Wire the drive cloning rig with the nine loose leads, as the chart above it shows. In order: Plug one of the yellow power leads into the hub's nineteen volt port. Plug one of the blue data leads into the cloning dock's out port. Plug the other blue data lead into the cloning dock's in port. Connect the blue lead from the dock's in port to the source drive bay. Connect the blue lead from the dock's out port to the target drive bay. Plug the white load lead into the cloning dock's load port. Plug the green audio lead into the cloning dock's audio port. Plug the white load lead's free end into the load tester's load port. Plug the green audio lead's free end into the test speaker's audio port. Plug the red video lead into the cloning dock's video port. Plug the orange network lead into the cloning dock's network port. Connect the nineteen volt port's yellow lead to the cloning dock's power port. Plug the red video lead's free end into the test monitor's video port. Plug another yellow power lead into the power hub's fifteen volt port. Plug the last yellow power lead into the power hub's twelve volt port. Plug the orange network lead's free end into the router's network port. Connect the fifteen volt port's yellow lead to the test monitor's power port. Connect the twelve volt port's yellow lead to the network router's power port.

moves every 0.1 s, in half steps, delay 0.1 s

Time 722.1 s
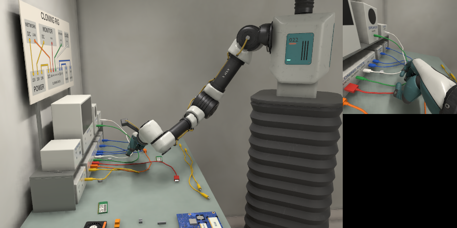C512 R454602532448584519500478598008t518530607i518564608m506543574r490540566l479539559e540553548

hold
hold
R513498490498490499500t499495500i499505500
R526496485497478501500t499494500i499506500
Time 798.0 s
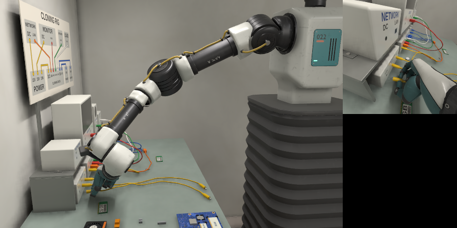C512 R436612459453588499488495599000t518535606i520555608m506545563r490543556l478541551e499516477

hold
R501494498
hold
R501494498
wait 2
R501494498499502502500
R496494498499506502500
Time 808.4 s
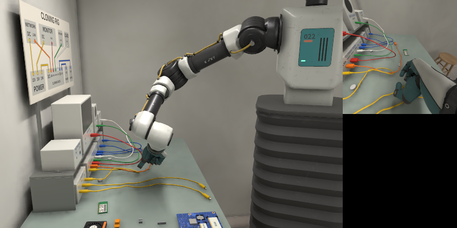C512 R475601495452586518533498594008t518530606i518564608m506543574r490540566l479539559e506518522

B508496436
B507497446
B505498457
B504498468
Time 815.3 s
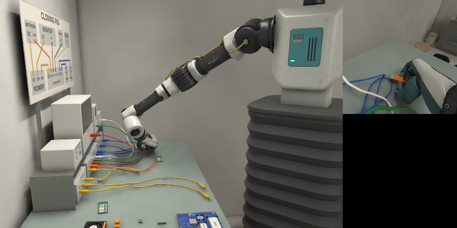C512 R469613571474586545587500550003t517533606i518559609m506545563r490541556l478542551e517522541

R527428464505504504500t502510495i503489493r500502499
R526422444507508503500t502512494i503487492
R524426428509510504500t502514493i502485491
R519438425509512504500t502516492i500484490m500500501
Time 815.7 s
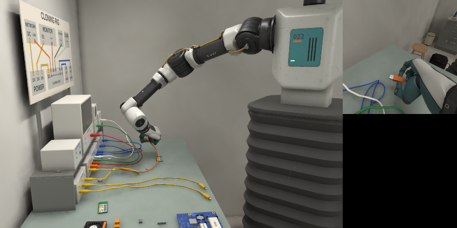C512 R474600564473583549588500547003t517534606i522558608m506545562r490543555l478542551e514507547

R513450434507512503500t503517490i500482488
R507462449506510502500t504519489i502481486
R503476467504506502500
R503486484t503515492i502484489m500500499
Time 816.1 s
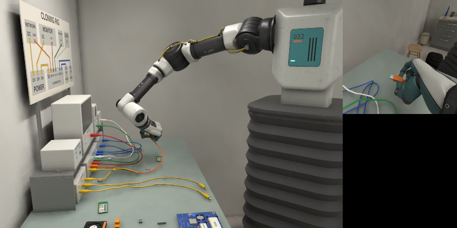C512 R476592552475580555591500541003t517534606i519559609m506545563r490543555l478542551e509500544

Rt502511495i502488493l500500499
Rt502509496i502490494
R503496499l501500500
hold
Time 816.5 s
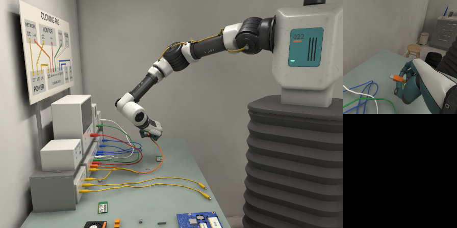C512 R476591551475580555591500541003t518534606i519559609m506545562r490543555l478542550e509500544

hold
B499501503
B496504514
B491509529
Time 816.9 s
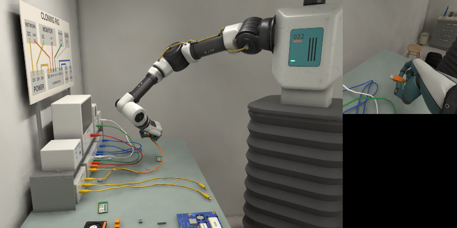C512 R476592551475580555591500541003t518534606i520559609m506545562r490543555l478542550e509500543

B486513544
B482516557
B479518566
B477520572
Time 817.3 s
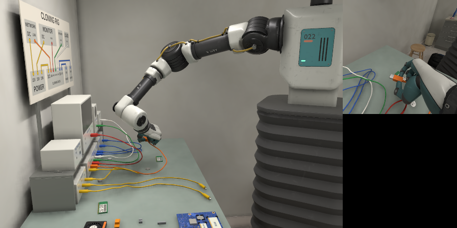C512 R474591533468580551585500553003t518534606i520559609m506545562r490543555l478542550e508500532

B475521575
B477520572
B478519568
B481517560
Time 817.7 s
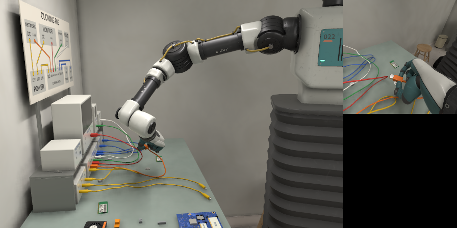C512 R477591507458580543571500570003t518533606i520559609m506545562r490543555l478542550e509500513

B485514548
B490510534
B495505518
hold
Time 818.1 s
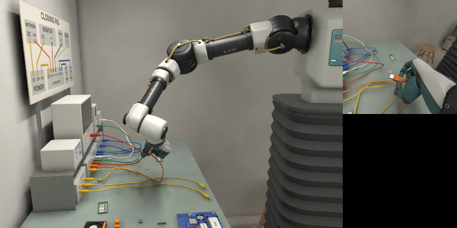C512 R481591491452580537562500579003t518533606i520559609m506545562r490543555l478542550e513500500

hold
hold
hold
hold
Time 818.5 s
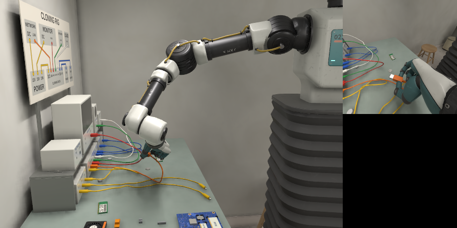C512 R480592490452580537562500579004t518533606i520559609m506545562r490543555l478542550e513500499

R489494491498494499500
R467494479499486497500
R441492464498474495500
R425492452499468493500t503510495i501489493m500500501
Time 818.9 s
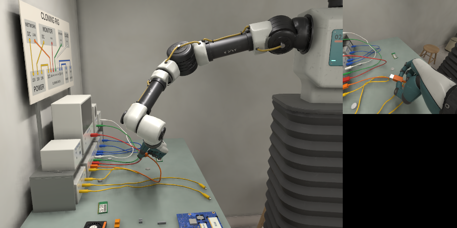C512 R476591488451581534557500582004t518533606i520559609m506545562r490543555l478542550e513502499

R413490445498462490500t503512495i501487492
R411490444499460491500t503514493i502485490
R415486450499460493500t503516491i503484489
R423484461500462496500t502518490i504483488
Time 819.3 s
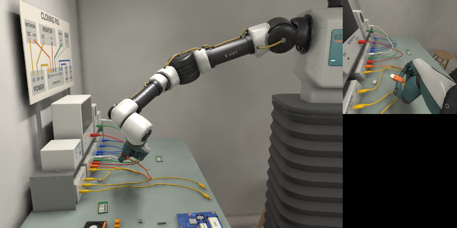C512 R459590477450584521535498594004t519533607i518558608m506545563r490543555l478542550e515509496

R438482473499464497500t502520489i504481487
R450480485500468500500
R457478493500472500500
R461474499500472500500t502516492i503484490m500500499
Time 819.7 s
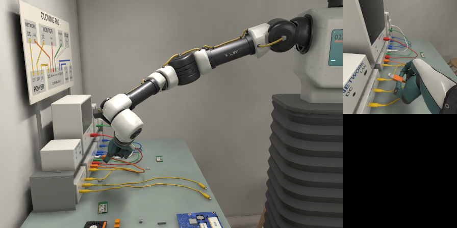C512 R446588472449586509513498599003t519533606i519558608m506545563r490543555l478542550e515510493

R464474502500472500500t502511495i502488493
R464474502499474502500t501509496i501490494r499500500
R469476502499476502500
R476478501500480500500
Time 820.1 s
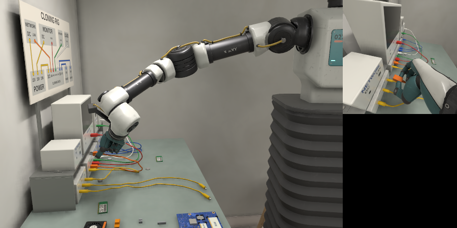C512 R439584472448586500496498600004t519533607i518558608m506545562r490543555l478542550e513504494

R487484499500488500500
hold
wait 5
R502494501500498500500
R498494499500494500500
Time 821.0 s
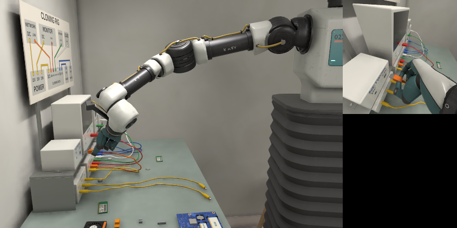C512 R436582471448586496488498599004t519533607i518558608m506545562r490543555l478542550e512499494

R494494499502490501500
R492494499502490501500
R493494497500490500500
R494494498500492500500
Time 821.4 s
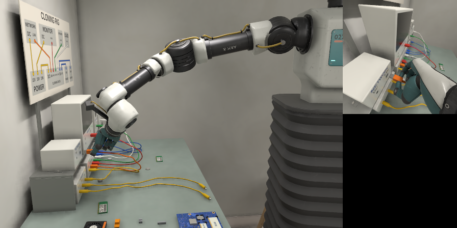C512 R434582471449586494483497599004t519533607i518558608m506545562r490543555l478542550e512499494

R494494498
R496496500
R497498501
R501500503
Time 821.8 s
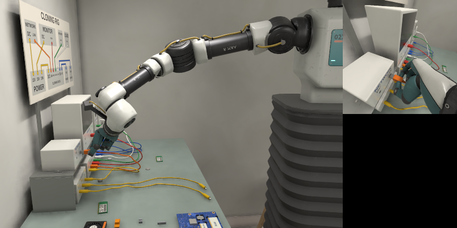C512 R432582470449586492480497598004t519533607i518558608m506545562r490543555l478542550e512499494

R503500503
R503500503
hold
R503492499
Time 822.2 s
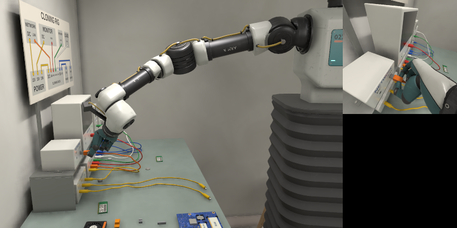C512 R432583471449586492480497598004t519533607i518558608m506545562r490543555l478542550e512501494

R501490498
R499490497
R498494499
Rt500510495i502489493m500500501
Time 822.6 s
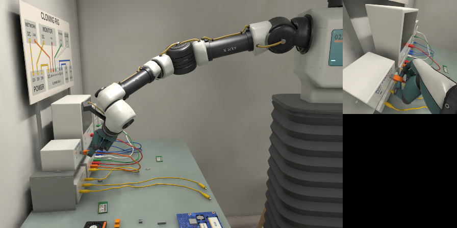C512 R431583471449586492480497598004t519533607i518558608m506545562r490543555l478542550e512501494

Rt501512494i503487492
Rt501514493i503486491
Rt502516491i504484489
Rt502521488i504480486
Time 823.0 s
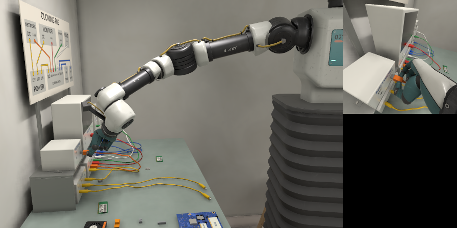C512 R431583471449586492480497598004t518533607i518558608m506545563r490543555l478542550e512501494

R501494498499500502500t503525484i505477482
R501492498498504504500t503526483i506476481
R501492498498506504500
R498492499498506504500
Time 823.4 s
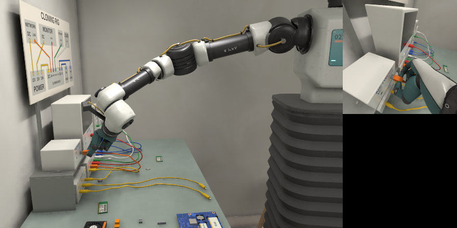C512 R431582471448585492481497598004t518533607i518559608m506545563r490543555l478542550e513502494

R496494498498504504500
R496492498
R494492498501502503500
R494492498
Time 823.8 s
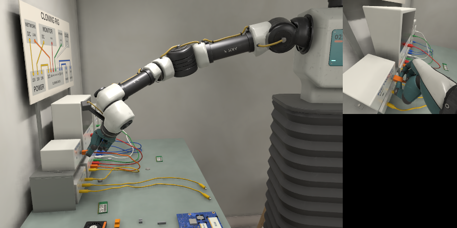C512 R430582470447584493484498599003t518533607i518559609m506545563r490543555l478542550e513503493

R493494497
R493492497
R491494496
R488492497
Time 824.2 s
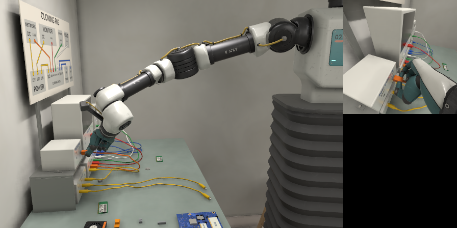C512 R430582470446584494485497599003t517534607i518559609m506545563r490543555l478542550e513505492

R489494495
R487492494499498502500
R487492494
R487494494
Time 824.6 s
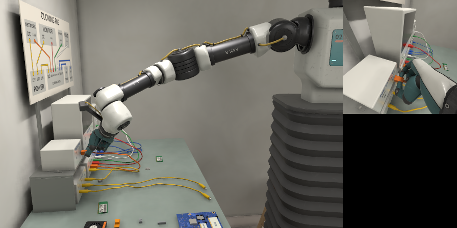C512 R429582471446584494485497599003t516534607i518559609m506545563r490543555l478542550e514506492

hold
hold
hold
R497494497
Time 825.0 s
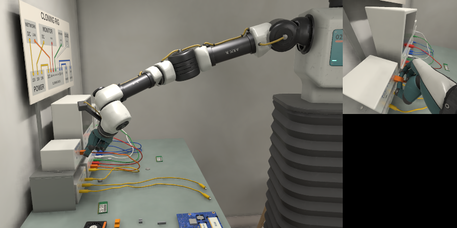C512 R428582470446584494485497599003t516534607i518559609m506545563r490543555l478542550e514507491

R503492497t505520488i505480486
R503494497t501507497i501492496
R503494497t500499500i500501500
Rt499496501i499503500
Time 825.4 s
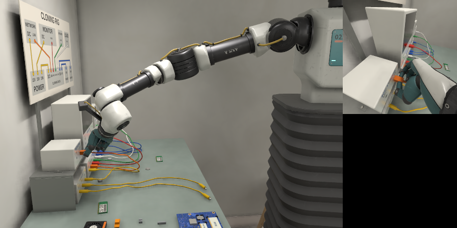C512 R428582470446584494484497599004t516533607i518559609m506545563r490543555l478542550e513506492

Rt499494501i499505500
Rt500491501i499509499m500499505r500498504l500498503
Rt501496499i499507499m500499506l501497504
Rt502499499i500503499m500500506r500498507l500499504
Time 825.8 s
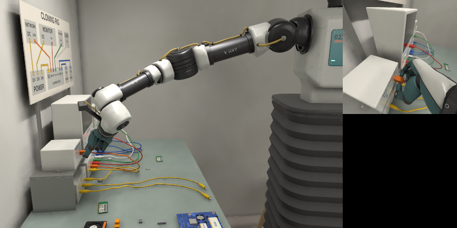C512 R428582470446584493484498599013t515527608i517565609m506545564r490543556l478542551e513506492

Rm500500506r500500504l500499502
Rm500499505r500500502l500500502
Rr500500502
Rm500500502l501500502
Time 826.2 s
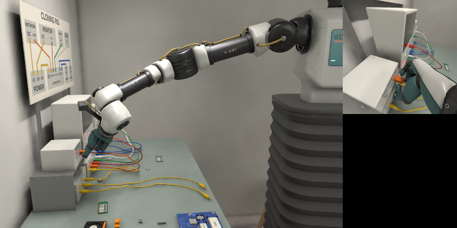C512 R428582470446584493484498599015t517526607i517568608m506544572r490541562l478540555e513505492

Rr500500502
Rr500500502l500500502
R511490500500502500500l500500502
R519480502500508500500
R530476502500514500500r500499501
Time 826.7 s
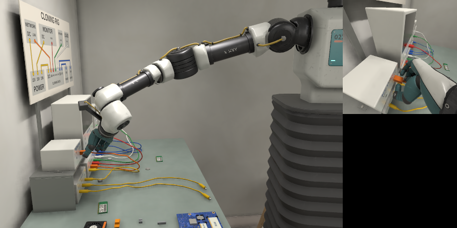C512 R429581470446584494485498599015t517526607i517568608m506544574r490541565l478540559e513505492

R537482501500522500500
R549490497501532498500l501499501
R561498494499542497500
R569502492500546496500
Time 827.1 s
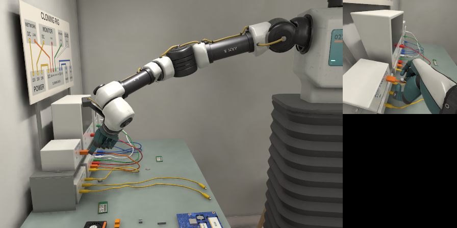C512 R436579470446584503502498600015t517526607i517568608m506544574r490540566l479539559e513503492

R566504493499546497500
R556502496499540497500
R543500497499530497500
R529500499499520497500
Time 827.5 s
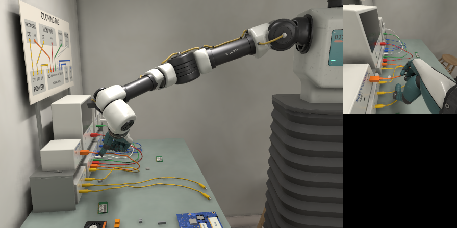C512 R448580470451585517530498595015t517526607i517568608m506544574r490540566l479539560e514510489

R515498500
hold
hold
R517512470484488502500
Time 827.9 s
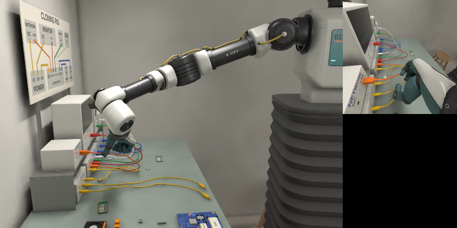C512 R450581470453586520536498593015t517526607i517568608m506544574r490540566l479539560e515511488

R535528439467476501500
R560540421456474496500
R578542420452482490500
R593542425451494483500
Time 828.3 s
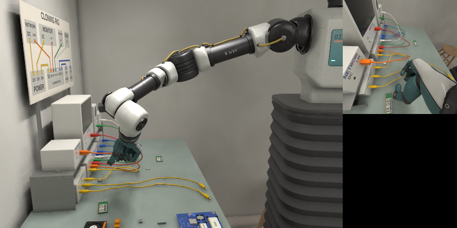C512 R458587458452588495524518595015t517526607i517568608m506544574r490540566l479539560e514507492

R601538426450504479500
R602532429450516474500
R600524430449528472500
R594518429448540469500
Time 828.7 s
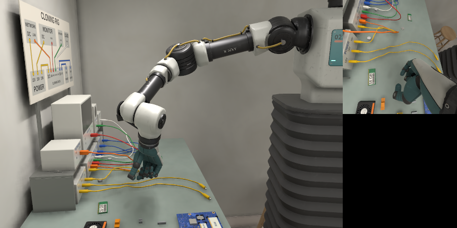C512 R477595443463588469533544584015t517526607i517568608m506544574r490540566l479539560e513502495

R583510433452544471500
R552504455467532479500
R522498479
hold
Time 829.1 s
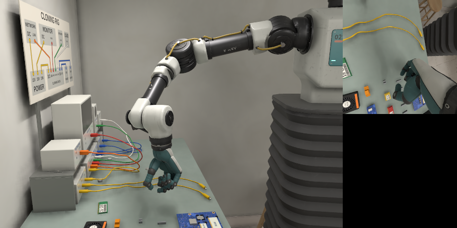C512 R490597432468583455558555560015t517526607i517568608m506544574r490540566l479539560e512499496

hold
R502496501
hold
R502496501500500500500
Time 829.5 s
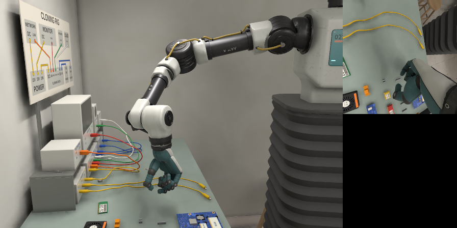C512 R490597431468583454558555559015t517526607i517568608m506544574r490540566l479539560e512500497

R504496500
R511498496497504497500
R526502490492508492500
R542506483488514486500
R559506475482520481500
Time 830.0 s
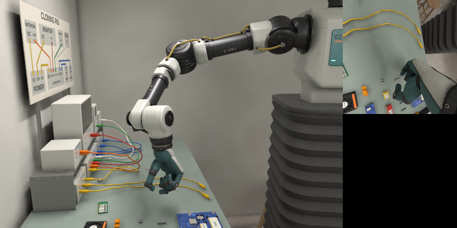C512 R492598431469583453561555557015t517526607i517568608m506544574r490540566l479539560e513500497

R573506466478526475500
R586504463476534470500
R594500458473540462500
R597492457472548458500
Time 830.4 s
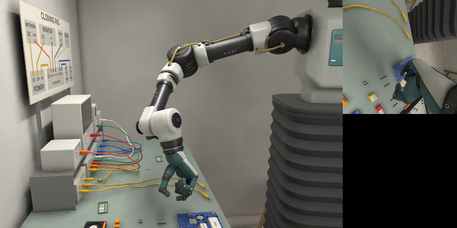C512 R506600424473581447578551538015t517526607i517568608m506544574r490540566l479539560e514504500

R598486455473556451500
R595480456477564447500
R586474461481572442500
R575472467486576437500
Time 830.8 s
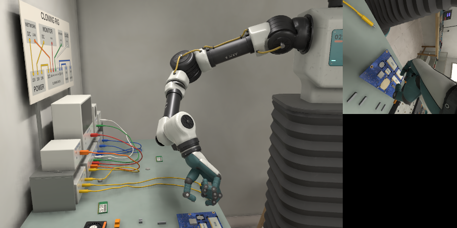C512 R524598416478579443597526498015t517526607i517568608m506544574r490540566l479539560e517510506

R561474474491580435500
R551478483498582434500
R542484494506582431500
R535492504510580430500
